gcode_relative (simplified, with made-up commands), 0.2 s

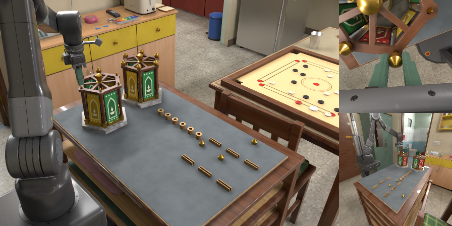R 379 340 231, 0 0 -100, -32 -95 0, 20. Base. Camera -136 -717 830, 57 61 -55, 74 -68 0

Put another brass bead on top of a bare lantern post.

G91 G1 X-0.6 Y0.4 Z-1.3 A0.0 B0.0 C0.0 S0.0
